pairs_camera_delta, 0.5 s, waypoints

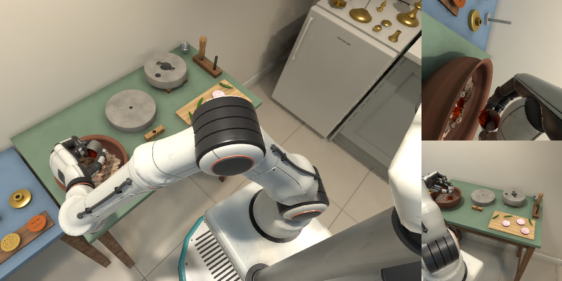R -374 29 859, 18 -48 86, -96 -26 5, 36, tips 21 35 176, 34 91 178, 9 93 178, -14 59 84, -31 58 76. Base. Camera 886, 11 -53 -84

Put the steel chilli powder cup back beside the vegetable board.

position x=+0 y=+1 z=-2 rotation rx=+6.5 ry=+1.7 rz=-0.2 grip=-15 thumb thumb_x=+0 thumb_y=+5 thumb_z=-1 index index_x=-1 index_y=-4 index_z=-1 middle middle_x=+0 middle_y=-1 middle_z=+0 ring ring_x=+0 ring_y=+0 ring_z=+0 little little_x=+0 little_y=+0 little_z=+0 | base forward=+0 left=+0 turn_left=+0.0
